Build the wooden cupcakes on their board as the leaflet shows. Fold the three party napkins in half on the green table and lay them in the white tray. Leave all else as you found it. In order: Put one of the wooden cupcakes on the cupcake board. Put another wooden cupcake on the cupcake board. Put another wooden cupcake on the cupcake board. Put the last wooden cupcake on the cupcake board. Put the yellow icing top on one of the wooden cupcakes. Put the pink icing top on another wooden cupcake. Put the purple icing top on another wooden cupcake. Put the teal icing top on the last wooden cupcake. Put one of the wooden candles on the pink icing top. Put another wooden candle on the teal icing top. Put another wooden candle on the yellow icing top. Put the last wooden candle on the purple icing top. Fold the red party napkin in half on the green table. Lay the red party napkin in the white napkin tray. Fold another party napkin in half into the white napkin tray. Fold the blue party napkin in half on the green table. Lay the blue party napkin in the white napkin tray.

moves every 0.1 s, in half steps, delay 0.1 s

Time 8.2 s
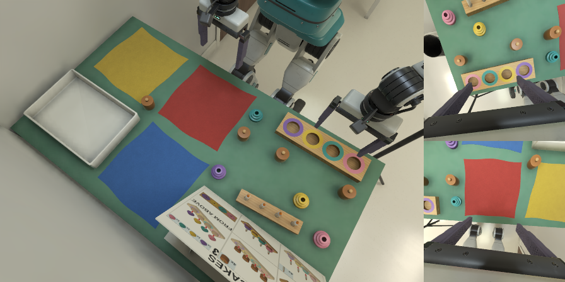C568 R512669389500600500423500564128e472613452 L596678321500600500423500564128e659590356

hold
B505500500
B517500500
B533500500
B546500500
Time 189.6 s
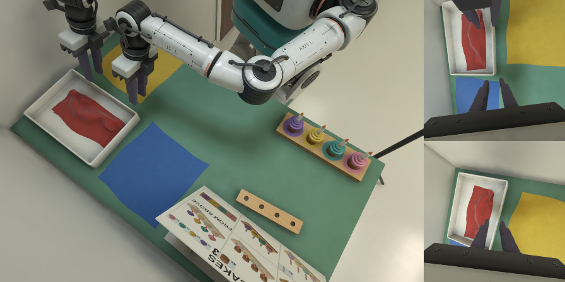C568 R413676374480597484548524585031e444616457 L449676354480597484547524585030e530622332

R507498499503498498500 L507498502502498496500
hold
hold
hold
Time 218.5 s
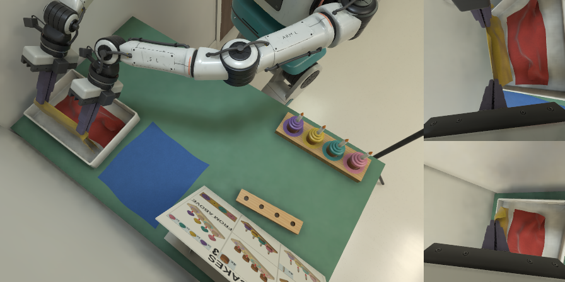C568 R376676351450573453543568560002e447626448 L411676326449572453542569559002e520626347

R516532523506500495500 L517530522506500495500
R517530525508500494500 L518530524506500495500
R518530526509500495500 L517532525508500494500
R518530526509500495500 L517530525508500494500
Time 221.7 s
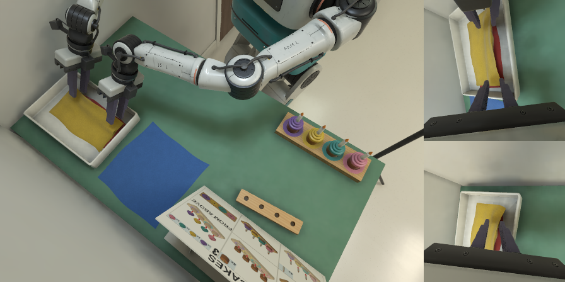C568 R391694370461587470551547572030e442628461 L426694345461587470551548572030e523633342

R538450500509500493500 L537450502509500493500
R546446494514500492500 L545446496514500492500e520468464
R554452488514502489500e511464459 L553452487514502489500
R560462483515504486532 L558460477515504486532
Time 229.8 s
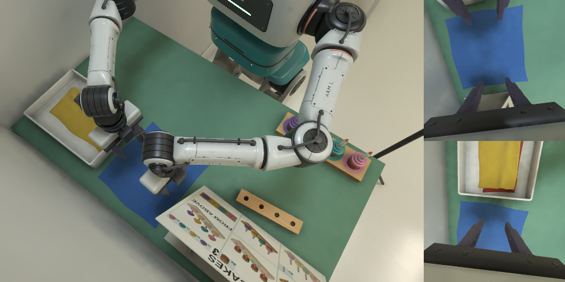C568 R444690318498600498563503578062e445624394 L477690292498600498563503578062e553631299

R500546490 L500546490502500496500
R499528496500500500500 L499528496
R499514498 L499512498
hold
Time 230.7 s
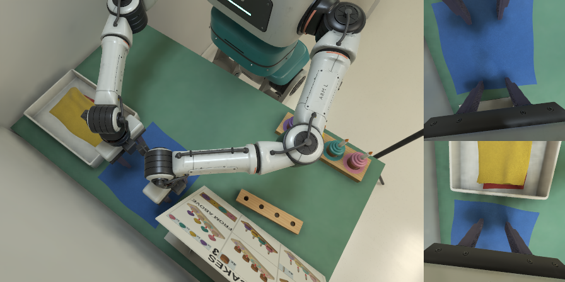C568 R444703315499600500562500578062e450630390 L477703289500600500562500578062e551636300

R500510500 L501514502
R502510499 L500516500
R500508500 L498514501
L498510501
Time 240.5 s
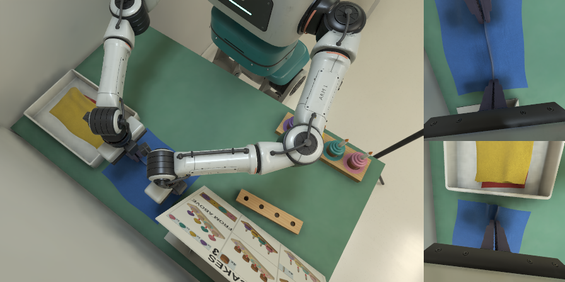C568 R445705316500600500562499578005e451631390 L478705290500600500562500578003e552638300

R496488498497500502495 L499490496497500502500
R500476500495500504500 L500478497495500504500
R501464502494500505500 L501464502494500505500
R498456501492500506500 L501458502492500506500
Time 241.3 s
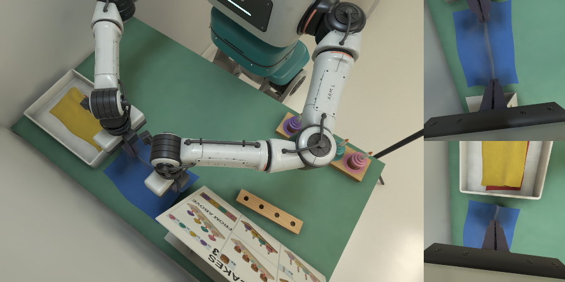C568 R444693316493599491562511578002e442624396 L477693289493599492562511578002e557633298

R494454499483500514500 L494454499483500514500
R494456499480500516500 L494458499480500516500
R494464499480500516500 L494464499480500516500
R494470499481500515500 L494468499482500516500
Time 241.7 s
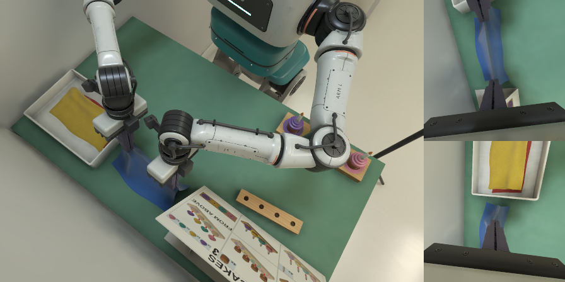C568 R443684316485597480560525576002e435619403 L477684289485597481560525576002e562630296

R494476499484500512500 L496476498484500512500e519490495
R497482500487500510500 L498482497487500510500e515488496
R497490500491500507500 L497490500491500507500
R499494498 L499494498
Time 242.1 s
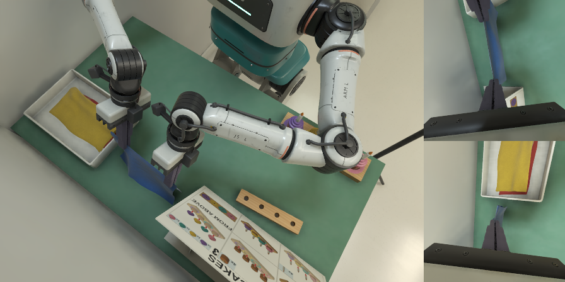C568 R442677316474591466557542571002e432616408 L476677289473591467556542571002e566628295

R499496498498500501500 L500498500498500501500
L500500500
hold
hold
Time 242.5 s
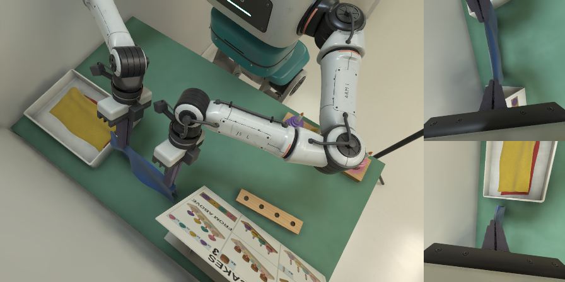C568 R442676315472589464556545570002e431616409 L476676289472589465555545570002e567628295

hold
hold
R500500500498500501500
hold
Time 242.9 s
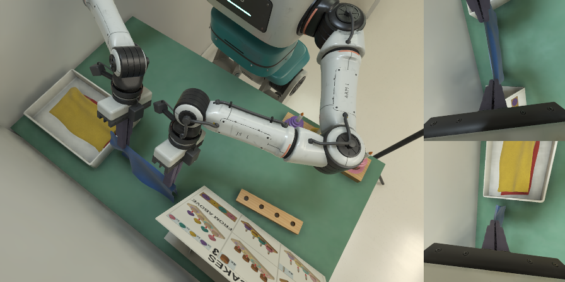C568 R442676316472589464556545570002e431616409 L476676289472589465555545570002e567628295

hold
hold
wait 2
R501504502501500502500 L500502500
R502508503 L501504502497500500500
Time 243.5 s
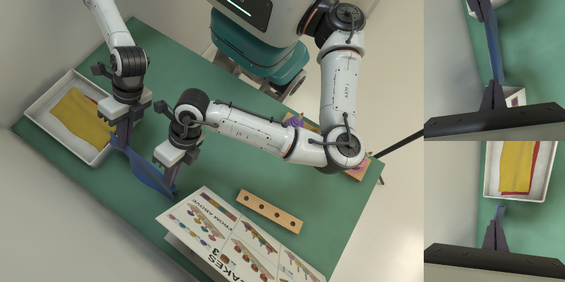C568 R442676316472589464556546569002e431616409 L476676289472589465555545570002e567628295

R504512505 L504510505
R505516506 L506516508
R509522511 L507522509
R511526514 L510526513502500499500
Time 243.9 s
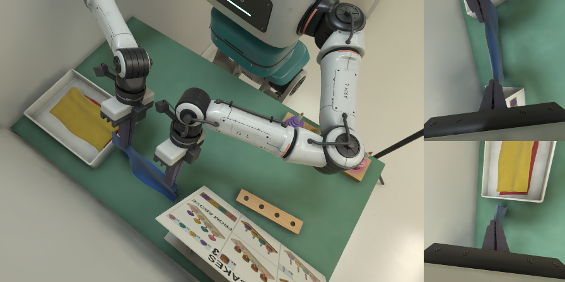C568 R443678317471589464555546570002e431617409 L476678290472589464556546569002e567629295

R514530517 L514530517
R516532520502500499500 L516532520
R518532524 L518532524502500499500
R518532524502500499500 L518530524
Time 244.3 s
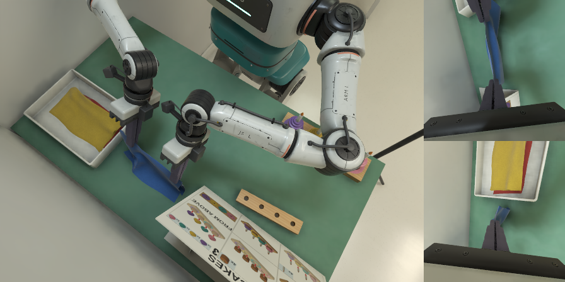C568 R445684320471589464555546570002e430619410 L479684293472589464556545570002e569632295

R518532524503500498500 L518530524502500499500
R518530524 L518532524503500498500
R518530524503500498500 L520530525503500498500
R520530525 L520530525503500498500
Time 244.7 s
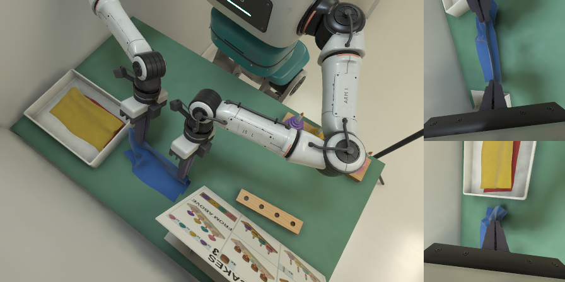C568 R449691325473590466556544570002e429622412 L483691298473590465556544570002e571635295

R520530525503500498500 L521530524503500498500
R518528524503500498500 L520528522503500498500
R517526522505500496500 L517526522505500496500
R515522519 L516522520
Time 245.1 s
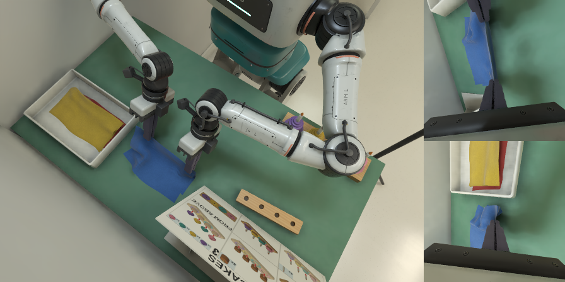C568 R454698331474591468556541571002e428625413 L488698304475591468557541571002e573638295

R512518516503500498500 L512518516503500498500
R510514513 L510514513503500498500
R507510509 L507510509
R505506506503500500500
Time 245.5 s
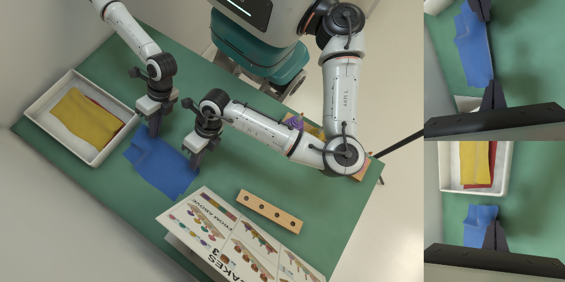C568 R457702334476592470557539572002e428627413 L490702308476592470558538572002e574640295

L501502502
hold
hold
hold
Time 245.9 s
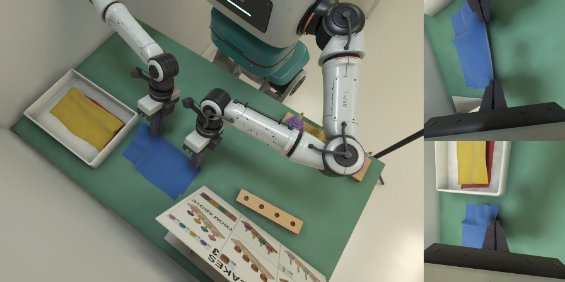C568 R457703335476593471557538573002e428628413 L491703308477593470558538572002e574640295

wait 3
R500502500507500492500 L500502500508500494500
R500504500513500485511 L500506500516500488510
R496504495516500485500 L496504495517500486500
R494502492514500489521 L494500492516500488519
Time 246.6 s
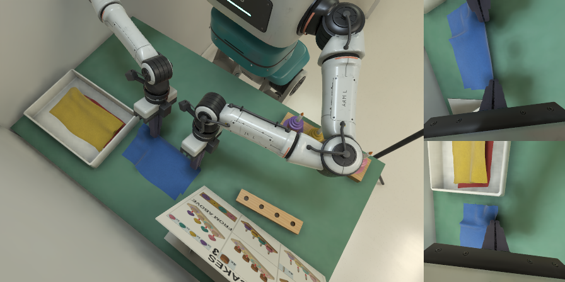C568 R457703335483596477560529575002e428628413 L491704308482596477560529575002e573640295

R493500491513500490500 L494500492513500490500
R493500491511500491510 L494500492511500491515
R493500491511500491500 L494500489511500491500
R494500492511500491500 L494502492511500491500e481490502
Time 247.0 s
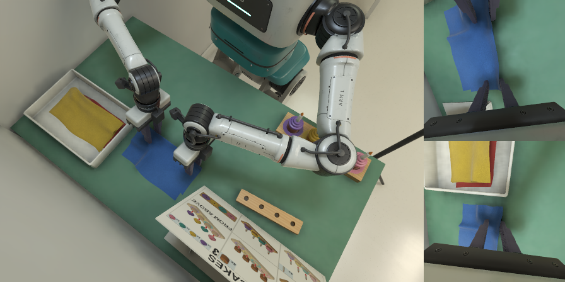C568 R456703333490599486561517577033e430628410 L489703306490599487562516577032e569639296

R496502495513500490500 L496502495511500491500
R497502500513500490500 L499502498513500490500
R500504500513500490500 L500502500513500490500
R500502500509500493500 L500502500509500493500
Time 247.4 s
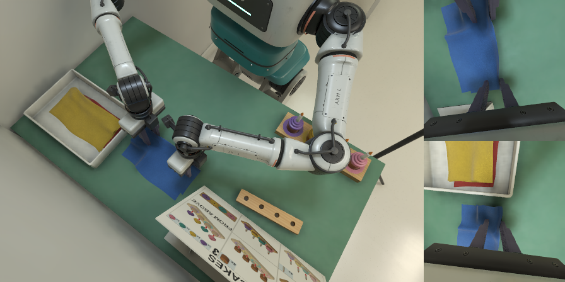C568 R455704332497600496562505578033e433629406 L489704306497600497562504578032e565638296

R502502499505500496500 L500500500506500495500
R500500500
hold
hold
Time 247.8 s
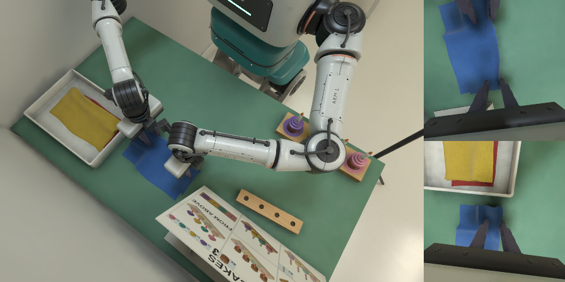C568 R455704332500600500562500578033e434630404 L489704306500600501562499578032e563638297

L500502500
R499504498 L500506500498498501500
R500508500 L500508500
R500510500502502499500 L500508500
R500508500 L500508500500500500497
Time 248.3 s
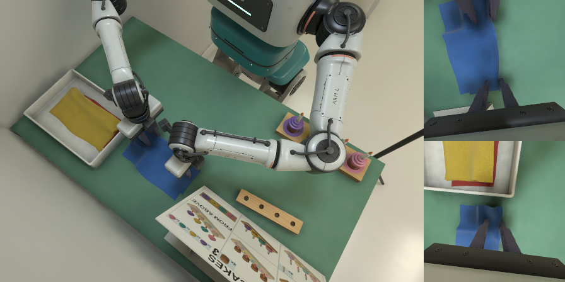C568 R455705332500600499562501578033e435630404 L489705306500600500562500579032e564638297

R500508500 L500508500500500500490
R498510501 L500508500500500500490
L500506500500500500490
R498508501
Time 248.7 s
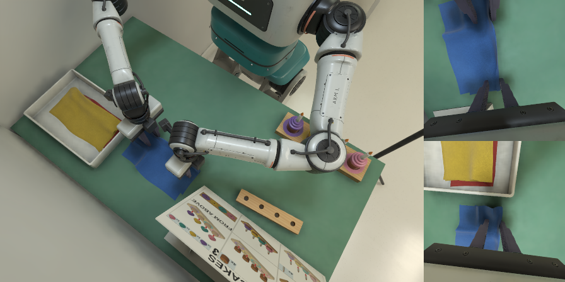C568 R455705332500600500563500578033e435630404 L489705306499600499562501579032e564639297

L500508500
R500508500500500500496 L502508499502500499505
R501508502 L503508500500500497505
R501508504502500499492 L504506502
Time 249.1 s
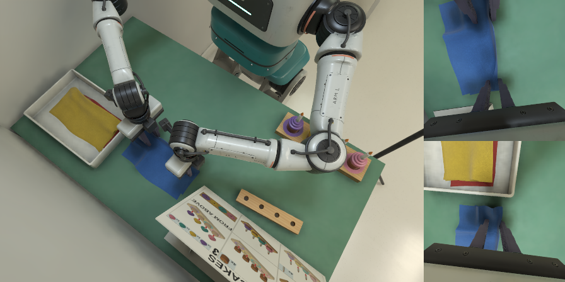C568 R455705332500600499563501578033e435630404 L489705306499600499562501579022e564639297

R502508506
R505508506502500499495 L504506502500500500490
R506508508 L505506503
R505508509502500499495 L504506505502500499496
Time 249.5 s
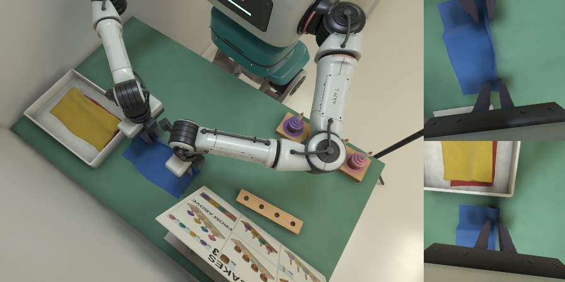C568 R455705332500600499563501578021e434630405 L489705306500600499562501579020e564639297

R505506509 L505508506
R505508506503500498495 L505506506502500499496
R505508506
R505506506502500499496 L505508503502500499497
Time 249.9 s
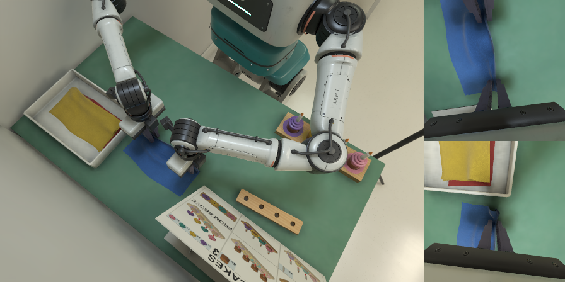C568 R456705333500600499563501578013e434630405 L490705307499600499562501579013e564639297

R506508508 L505506506
R505506506502500499495 L505506506502500499495
R506506508502500499495 L505508506502500499495
R505508506 L505508503
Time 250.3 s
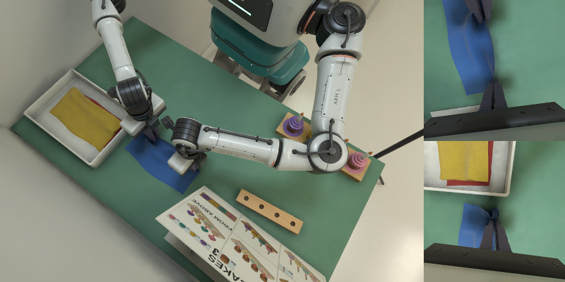C568 R457705334500600499563501578008e434630406 L490705308499600499562501579003e565639296

hold
hold
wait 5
R502504506504498499500 L505506503502502496500
R503502508506498498500 L505504503
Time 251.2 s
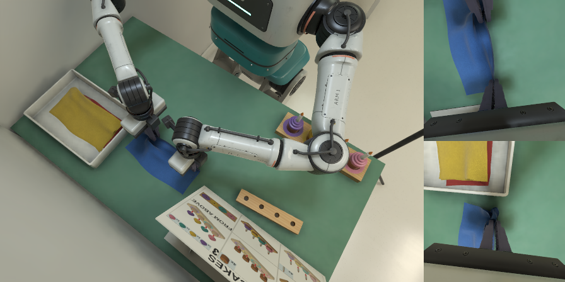C568 R457705334500600499563501578008e433630406 L490705308499600499562501579003e565639296

hold
R501502502 L502502503
hold
R500500500
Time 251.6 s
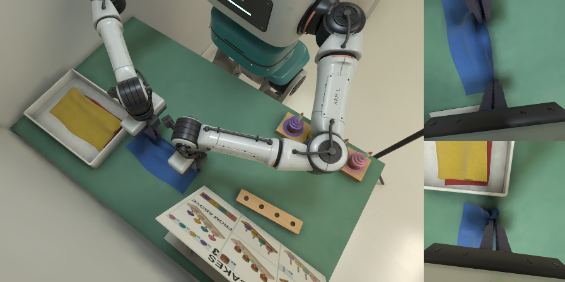C568 R457705335500600501562499578008e434630405 L491705308500600500562500578003e565639296

R500498500500500500500 L499500498
R498494497 L498496497500500500500
R495486494497500502500 L495486494498500501500
R491478489495500504500 L493478491497500502500
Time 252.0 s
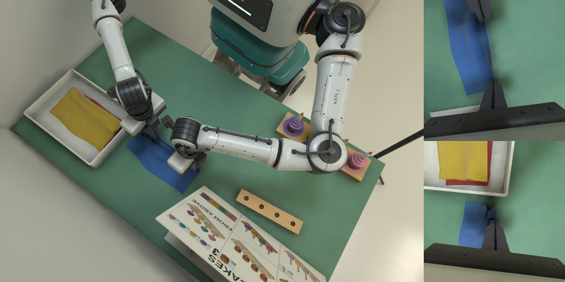C568 R457704335500600501562499578003e434630405 L490704308500600500562500578003e564639297

R487470487495500504500 L487470487494500505500
R485464484494500505500 L485464484493500508500
R484458482492500509500 L484456482493500508500
R481452479491500512500 L481452479492500509500
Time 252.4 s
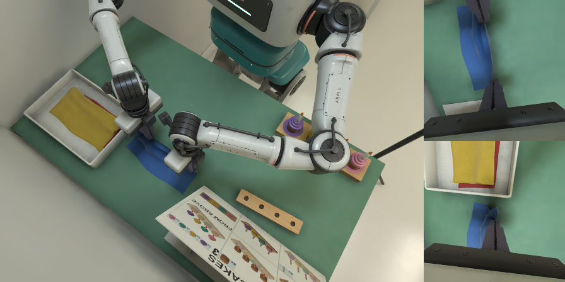C568 R454697331496600496562505578003e433626405 L488697305496600496562506578003e564636296

R478450479491500512500 L477452480490502513500
R478452482490500513500 L478450482488502514500
R477450487490500516500 L479448486488500514500
R478450492490500516500 L479450493491498515500
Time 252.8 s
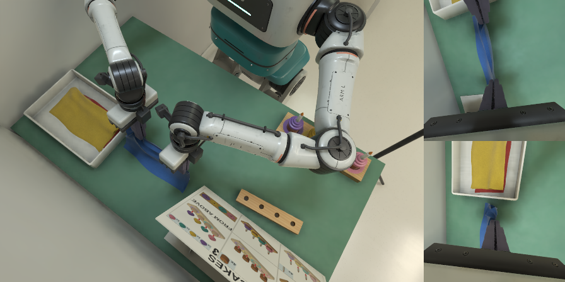C568 R450688328488599490561515578003e433620405 L484688301488599489562516577003e565632295

R478450494490500516500 L480450498492498516500
R478448497491500515500 L482450499490500516500
R479448499491498515500 L482448504490500516500e502476499
R480452500491498515500 L482450506491498515500
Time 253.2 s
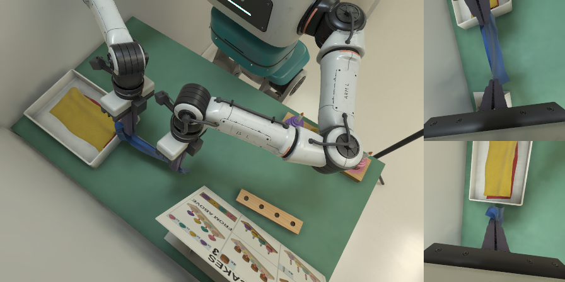C568 R445675326476595481558530576003e432613408 L479675300475595481558531575003e566628295

R481456502493500513500 L485456507493498513500
R484460502494500512500 L487460505493500511500
R488468501495500509500 L490468503493500508500
R491476502495500506500 L494476505495500506500
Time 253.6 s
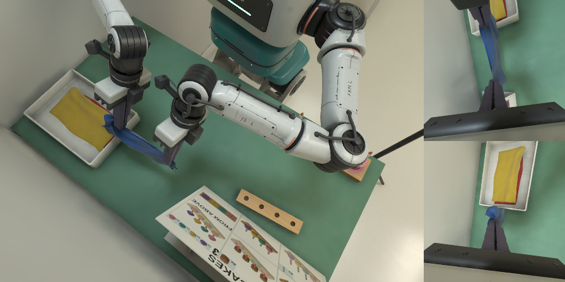C568 R441665327467591476554539575003e432608410 L475665302467591475555540574003e566624295

R493484501497500505500 L495484504
R496490501 L496490501500500503500
hold
hold
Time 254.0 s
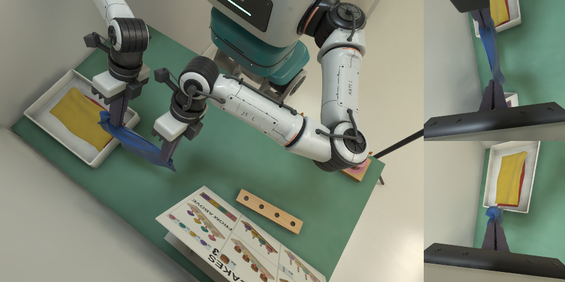C568 R440662327464590474553543574003e431606412 L474662302464590474553543573003e566623295

hold
hold
hold
hold
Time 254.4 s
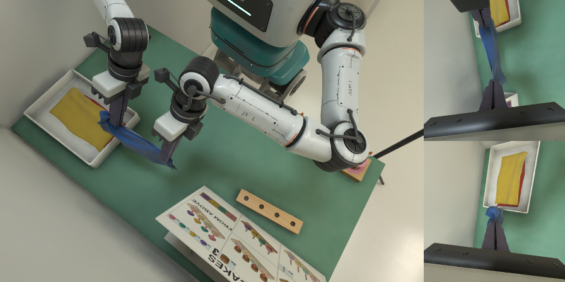C568 R440662327464590474553543574003e431606412 L474662302464590474553543573003e566623295

hold
hold
hold
hold
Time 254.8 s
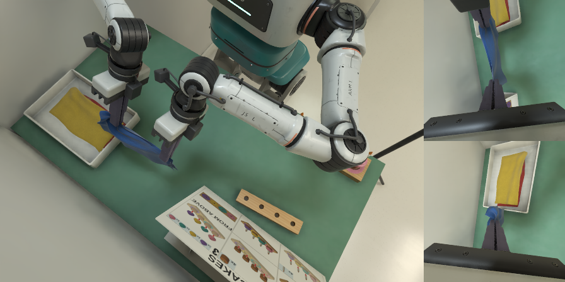C568 R440662327464590474553543574003e431606412 L474662302464590474553543573003e566623295

hold
hold
hold
B499500499
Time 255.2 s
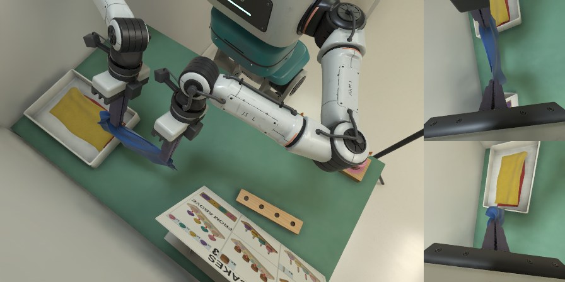C568 R440662327464590474553543574003e431606412 L474662302464590474553543573003e566623295

B492500491
B477500476
R499496506 L501496504 B462501460
R501494507 B454502452
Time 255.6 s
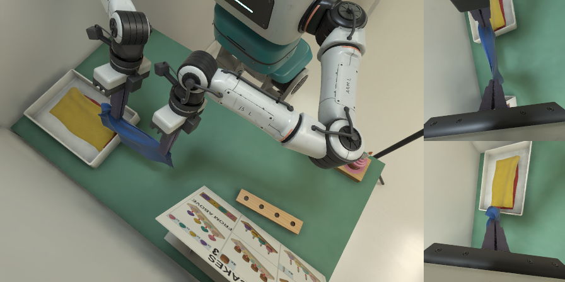C568 R440663333463590476555542572003e434606418 L473663307464590475556542571003e565623297

B456502453
B466501464
B482501481
hold
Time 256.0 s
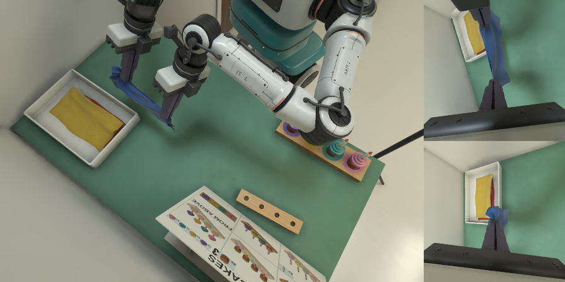C568 R443662363460589480564543563003e448606446 L473662333460589480565543563003e561623308

R498504494 L499504496500500500500
L500502497
hold
hold
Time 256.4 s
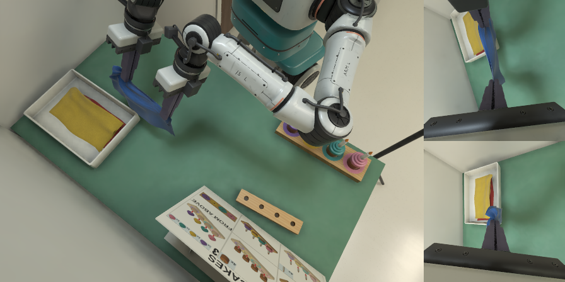C568 R443662362460590480565543563003e449606447 L473662332460589480565543563003e562623308

hold
hold
R496500501498498501500 L497500500498498501500
R492500499497498502500 L493500501500496503500
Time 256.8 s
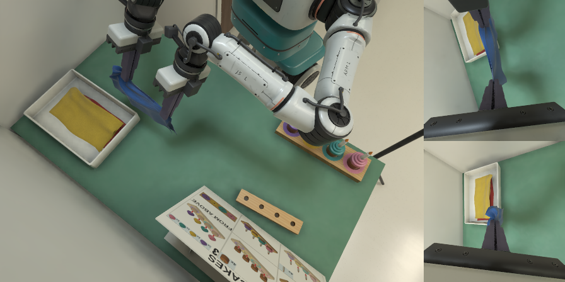C568 R443662362460590480564543563003e449606447 L473662332460589480565543563003e562623308

R483500498497498502500 L484500500500496503500
R475500497497498502500 L477498500497496502500
R465500497498496504500 L469498499
R456500496498496504500 L460498498497496502500
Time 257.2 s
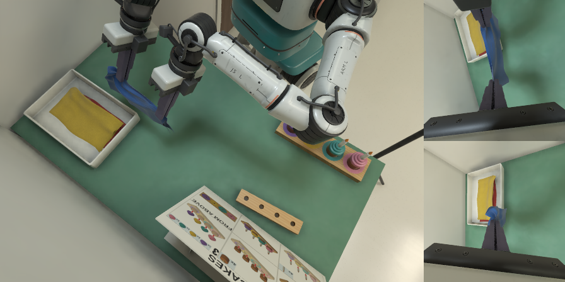C568 R438662362459588477562545564003e448607449 L469662332459588477562545564003e559623310

R447498493495496504500 L453500499497496505500
R438498492494494505500 L446500499495496506500
R435500492494494505500 L440498498494494505500
R433500492494494505500 L438498498492494506500
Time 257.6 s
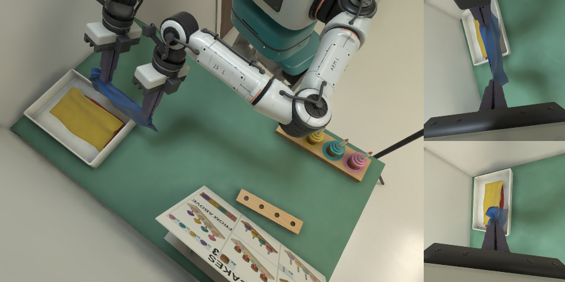C568 R426662360457586473558549565003e446608452 L458662332457586474559549564003e552623313

R430498491495494506500 L436498496492494506500
R429498490493494508500 L436498496493494508500
R430500489492494506500 L436498496493494508500
R431500490492494506500 L436500496492494506500
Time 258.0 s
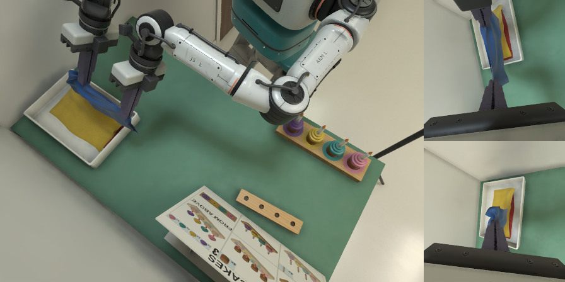C568 R413662358455583468554554565003e445611455 L445661331455583468554554565003e541622320

R431498490492496506500 L436500496492494506500
R430500489492496506500 L435500495491496507500
R429502487491496507500 L435502492491496507500
R431502486489496509500 L434502490492496509500
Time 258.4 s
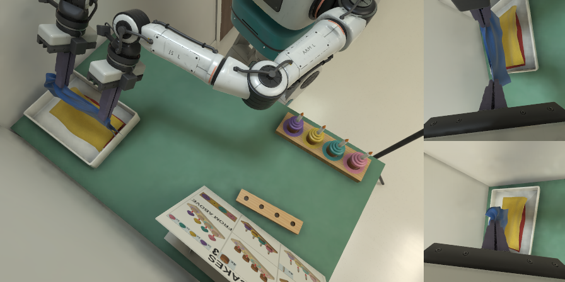C568 R396662355453579461548560563003e444614455 L430662330453579460549560563003e532622329

R435506485489496509500 L437506488490496510500
R441510486491498507500 L442510487489498509500
R449516487492498506500 L450516488492500506500
R459520489495498506500 L461522490494500505500
